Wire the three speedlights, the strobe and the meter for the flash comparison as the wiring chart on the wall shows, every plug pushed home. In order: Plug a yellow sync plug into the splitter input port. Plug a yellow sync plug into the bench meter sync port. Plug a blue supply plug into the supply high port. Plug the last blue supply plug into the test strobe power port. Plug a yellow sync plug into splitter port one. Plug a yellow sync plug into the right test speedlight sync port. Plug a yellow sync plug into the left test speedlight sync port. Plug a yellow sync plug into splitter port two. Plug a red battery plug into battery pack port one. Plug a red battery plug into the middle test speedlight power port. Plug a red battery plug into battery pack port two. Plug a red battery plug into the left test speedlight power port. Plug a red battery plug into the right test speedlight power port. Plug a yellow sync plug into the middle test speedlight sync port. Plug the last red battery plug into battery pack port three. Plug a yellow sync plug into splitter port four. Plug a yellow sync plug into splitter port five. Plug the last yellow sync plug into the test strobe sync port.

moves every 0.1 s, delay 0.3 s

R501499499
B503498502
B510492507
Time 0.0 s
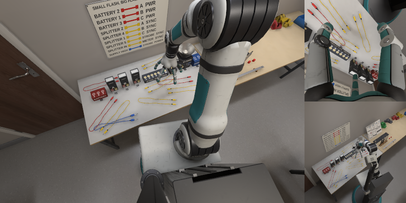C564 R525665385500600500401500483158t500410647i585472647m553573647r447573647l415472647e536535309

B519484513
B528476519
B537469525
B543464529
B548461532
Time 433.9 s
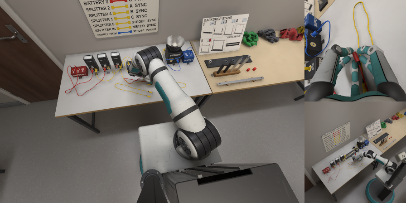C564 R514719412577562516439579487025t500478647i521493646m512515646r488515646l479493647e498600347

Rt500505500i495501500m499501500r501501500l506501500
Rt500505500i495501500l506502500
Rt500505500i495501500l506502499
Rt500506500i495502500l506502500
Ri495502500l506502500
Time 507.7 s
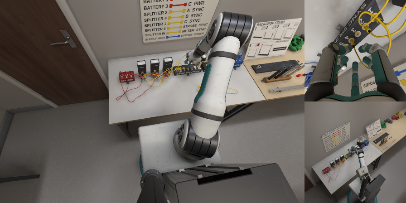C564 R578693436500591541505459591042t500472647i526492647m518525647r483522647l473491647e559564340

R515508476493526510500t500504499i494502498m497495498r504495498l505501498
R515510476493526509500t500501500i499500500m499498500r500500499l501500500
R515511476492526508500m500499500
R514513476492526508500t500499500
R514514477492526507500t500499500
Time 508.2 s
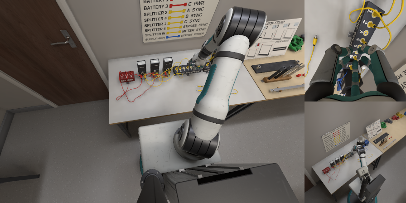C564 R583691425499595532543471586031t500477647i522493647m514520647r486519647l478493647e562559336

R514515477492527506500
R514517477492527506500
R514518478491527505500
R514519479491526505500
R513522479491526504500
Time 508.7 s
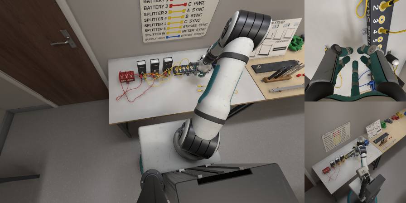C564 R592699411498598518584492553030t500477647i521493647m514519647r486519646l479493647e567562336

R512524480491525503500
R509519486493519501500
R505513491496512501500
hold
R500501498
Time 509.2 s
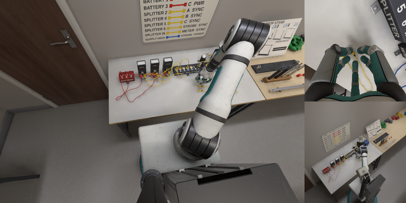C564 R599711400494600503600505507030t500477647i521493647m514519647r486519646l479493647e574570339

R500499499500500499500
hold
hold
hold
hold
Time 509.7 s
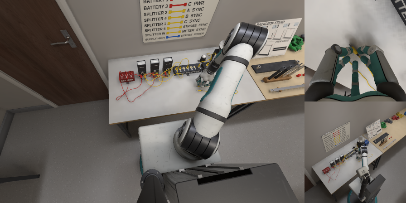C564 R600715397494600500600506496030t500477647i521493647m514519647r486519646l479493647e575572340

hold
R498506498
R496513497
R497514497500501500500
R499510498
R499507499
R498506499t500502500i498501500m498498500l502501500
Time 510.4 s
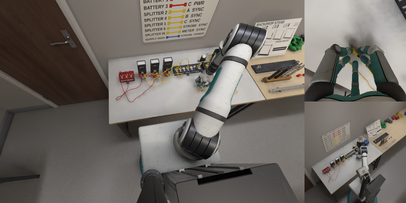C564 R600718397494600500600506496030t500477647i521493647m514519647r486519646l479493647e576574341

R497503499t500501500i497501500m497497500r502497501l503501500
R498501499500500502500i498501499m498498499r501499500l502501499
R500500499500500508500t500502500i498501499m498498499r501498499l503501499
R502498499501500515500i498501499r501499499
R504497499501500521500
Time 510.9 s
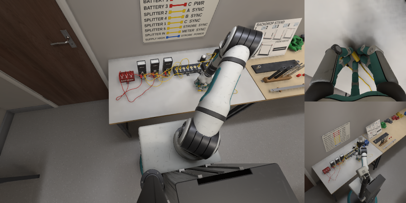C564 R599722397494600500600506495028t500478646i520493647m513517647r487519646l480494647e576577342

R504497499501500523500r501499500
R504498499502500524500i499500500l501500500
R504498499502500524500t500502499m499499499
R505498499502500524500
R504498499501500522500
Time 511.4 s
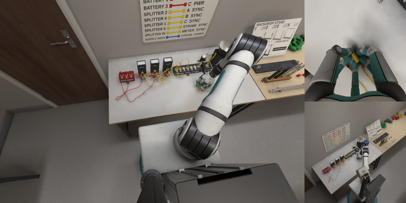C564 R599721397467594501594533495025t500479647i518494646m511516646r488517646l483495646e585583341

R502499499501500513500
R500499499501500505500
hold
hold
R500499499t500503499i496501498m497496498r503496498l504501498
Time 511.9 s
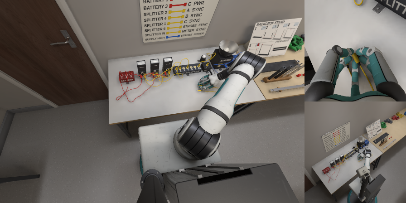C564 R600720397434575503575566497023t500481646i517494646m511515646r488516646l483495646e595601339

Rt500513493i483506490m489485490r511485490l517506490
Rt500515492i480507487m487482487r513482487l520507487
Rt500512493i483506489r512485488l517506488
Ri484506489m489486489l517506488
Rt500510494i483506488m488485488l518507487
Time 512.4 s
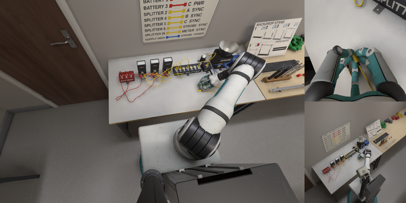C564 R600720397434575503575567497019t500483645i515495645m510513645r489514645l486495645e596601339

R499498499i482506487m488485487r512486488l519507486
R499492499t500511493i481506486m487484486l520508485
R499485499t500512492i480507485m487483485r513485486l520508484
R500481499m486482485r514484486l521508484
R499482499t500513492i478507484m485482484r514483485l522509483
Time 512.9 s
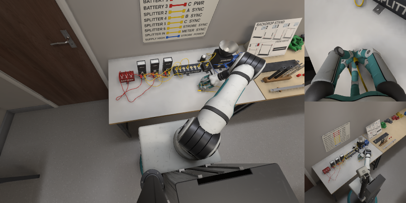C564 R600720397434575503575566497008t500488643i510496642m508509643r492509643l490496643e596601339

R499488499t500514491i478508482m485481482r515483484l523509481
R499496499t500514490i477508481m484481481r515482483l524510480
Rt500515489i476508480m484480480r516482482l525510479
hold
Rt500516489i474509478m483478478r517480480l526510477
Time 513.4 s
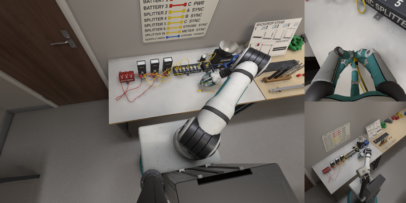C564 R600712397434575503575566497008t500489643i510496642m507509643r492509642l490496643e595595338

R499497500499500499500
R497492504497499496500t500517488i473509477m482477477r518479479l528511476
R495486511494498492500i472509475m481476475r518478477l528511474
R490480522489497485500t500518487i471510474m481476474r519478477l529511473
R486477532486498478500t500519486i471510473m480475473r519477476l530512472
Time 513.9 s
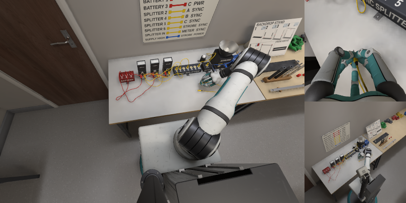C564 R600712397434575503575566497007t500489642i510497642m507509642r492509642l490496642e595595338

R484478539487499473500i470510472m480475472r520477475l530512471
R484482539490501472500
R484486539493503472500
R483489539496504471500
R483492539499506471500
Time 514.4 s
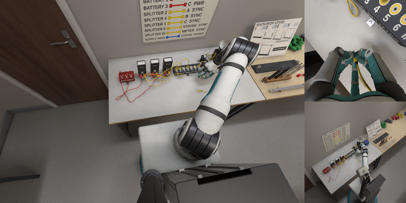C564 R596703410460590485592539489007t500490642i510497642m507509642r492509642l490496642e581589345

R483495538502508471500
R484502536505508472500
R486508532507507475500
R491514520506505483500t500521484m480474472r520475473l531510472
R496516509504503491500
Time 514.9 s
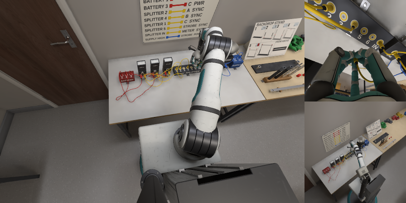C564 R589699431508598480597487478007t500490642i510497642m507509642r492509642l490497642e561593354

R499511502502502496500
hold
hold
R501500499
hold
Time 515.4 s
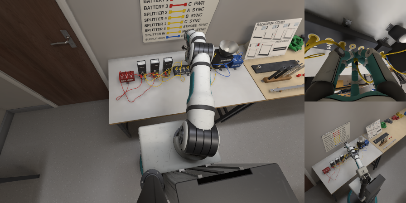C564 R585704441533593486588464468006t500490642i510497642m507508642r492509642l490496642e553603358

hold
hold
R501503498501500501500
R502507498501499503500
R502507498
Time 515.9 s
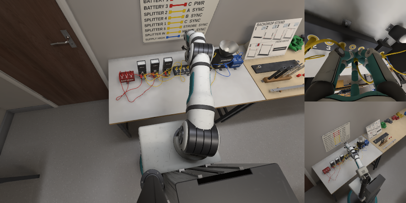C564 R585705441533593486588464468006t500490642i510497642m507508642r492509642l490496642e552603358

R501505499500500501500
R500504499
R500505498
R500505498
R500505498
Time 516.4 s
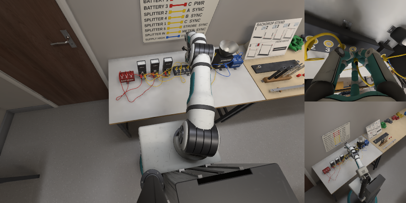C564 R586707441530595487589467468006t500490642i510497642m507508642r492509642l490496642e554604358

R500505498
hold
hold
R501505499
R501508499
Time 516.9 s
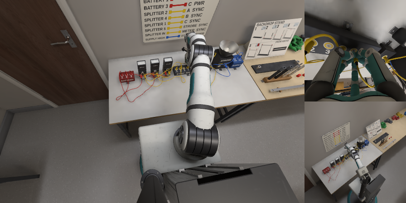C564 R586709441530595487589468468007t500490642i510497642m507509642r492509642l490496642e554606358

R501511499
R501511499
R501513498
R501515498
R501512498
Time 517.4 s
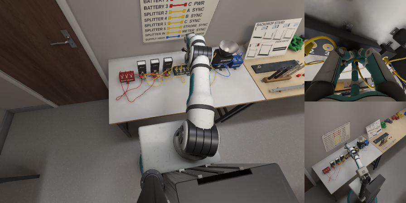C564 R586710442530595487589468468006t500490642i510497642m507509642r492509642l490496642e554608359

R501511498
R502507498
R502502498
R502499498
R501497499
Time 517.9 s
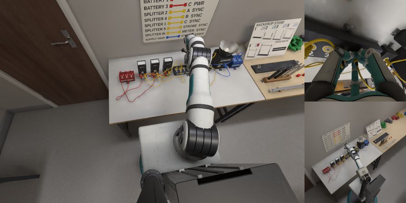C564 R586712442530594487589467468006t500490642i509498642m507509642r492509642l490497642e554609359

R501497499
R501497499
hold
hold
R501500499
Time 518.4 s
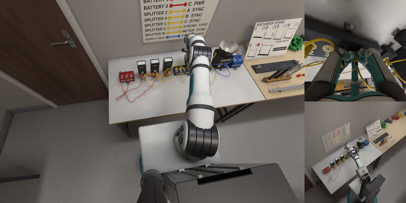C564 R585711441530595486589467468006t500490642i510497642m507508642r492509642l490496642e554607358

R501503499i470509473l530511472
Rt500514490i477507483m485481482r515481483l523508482
Rt500501500i494501497m495495497r505495497l506503497
R501501499t500492504i508497504m503506504r497506504l493498504
R501501499t500490504i510497504m505508504r496508504l491498504
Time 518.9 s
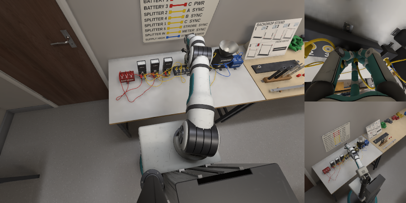C564 R585712441530595487589467468006t500490642i510497642m507508642r492509642l490496642e554608358

R501500499t500490504i510497504m505508504r496508504l490498504
R501497498t500491504i505498502m503505502r498504502l494499502
R500494499t500492504m500501501l498499501
R499491499t500491503i501500500m500501500r500501500l499499500
R499487499t500491502i503499500m502502500r498503500l497499500
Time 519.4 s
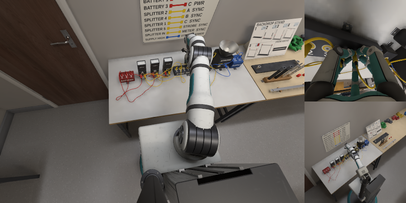C564 R586711441530595487589467468022t500483645i519494646m512516647r488516647l481494647e554608358

R500484499t500496500i501500500m501501499r500500499l500500499
R500482499t500496499i503499500m502503499r498503499l497499499
R500483498t500494499i505498500m503505500r497504500l495498500
R500489499t500494499
R500496499t500497499
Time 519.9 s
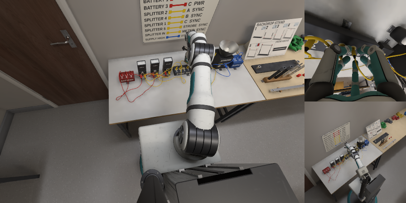C564 R586706441530594487589467468032t500472649i521493647m513518647r487518647l479493647e554603358

Rt500500499
Rt500501499i501500500r499501500
Rt500502500
Rt500503500
Rt500503500
Rt500503500
hold
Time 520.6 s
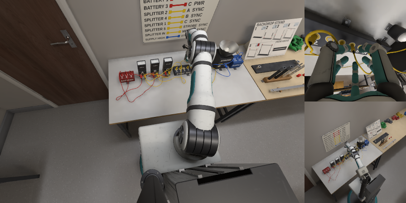C564 R586702441530594487589467468042t500468646i527491647m516523647r484523647l474491647e553600357

Rt500502500
Rt500501500
R499497499
R496487500
R494476499500499500500
R495468490500496504500
R499468478499493508500t500498500i501500500m501501500r499501500l498500500
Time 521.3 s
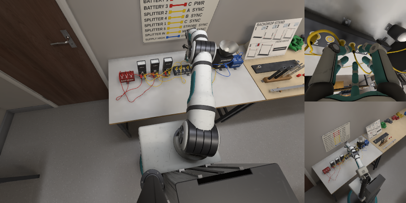C564 R585701441530594487589467468040t500472646i527491647m516523647r483523647l474491647e553600357

R507476463499491511500t500495500i505499500m503504500r497504500l495499500
R512490453499491513500t500494500i506498500m504505500r497505500l494498500
R517499446500491514500
R519503444502492513500i502499500
R519506443503494511500
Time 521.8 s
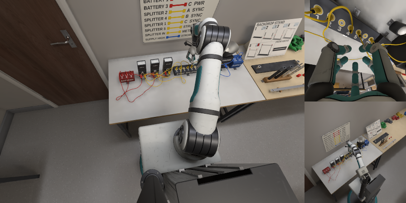C564 R585689433522597489594476477043t500470646i528491647m517524647r483524647l472491647e555580351

R518510443504495510500
R518515445504496508500
R518519448505497507500
R513519460504498505500
R507515475
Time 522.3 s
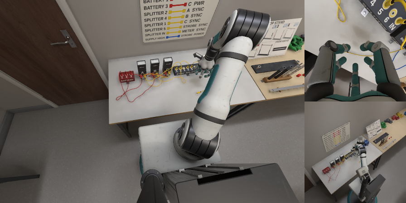C564 R594692401500600496600499490052t500466646i532490647m520528647r480528647l467489647e565561336

R503508489500500501500
hold
R500499499
hold
hold
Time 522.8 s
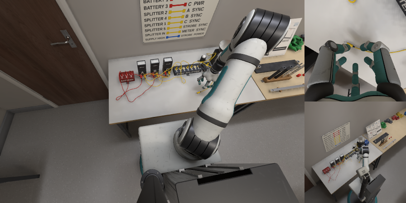C564 R599700387494600500600506493052t500466646i532490647m520528647r480528647l467489647e572558330

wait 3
R498502496501493499500t500503500i497501500m498497500r502497500l504501500
R497506494502486499500t500506500i494502500m496494500r504494500l507502500
R495518490501478500500t500509500i491503500m494492500r505492500l506502500
R493529488500473500500t500505500i495502500m496495500r503495500l506502500
R494532490499476500500t500505500i495502500m497495500r503496500l506502500
R496526493499483500500t500502499i496501498m497496498r503496498l505502498
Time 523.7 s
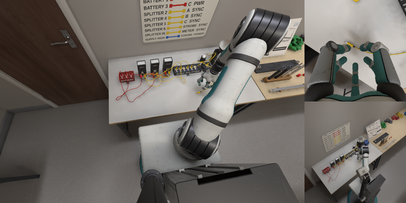C564 R598701386495600501600505503047t500469646i530490647m519526647r482526647l470490647e572558330

R498514495500491500500t500506498i491503496m494492496r506492496l509503496
Rt500500501i499500500m499499500r501499500l501501500
R500499499t500502499i497501499m498497499r502498499l504501499
Rt500499501i503499502m502503502r498503502l497499502
hold
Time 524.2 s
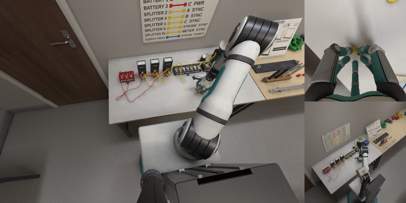C564 R596715381495600498593506537027t500477646i521493645m512517645r488517645l480493645e574565335

Rm502503501
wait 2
R498506499
R496513498
R497514498
R499510499
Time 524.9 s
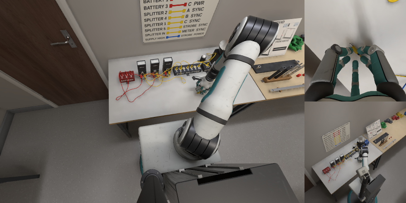C564 R596715382495600498593506538029t500477647i522493646m513518646r487518647l479493647e575565336

R499508499
R498506499t500502500i499500500m499499500r501499500l502501500
R498503499t500501500
R498501499500500501500i498501499m499498499r501498499l502501499
R500500499497500508500t500501500i498501499m499498499r501498499l502501499
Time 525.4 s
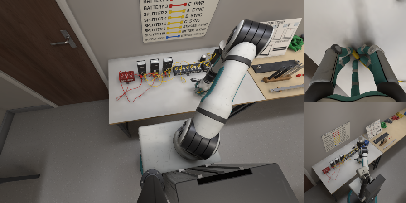C564 R595721381495600498593506538030t500477647i522493646m513519646r487518647l479493647e575569338

R502499500494501515500
R504498500492500519500
R504497501492500521500i499500500
R504497501492500522500t500501499m499500500
R504498501491500523500l501500500
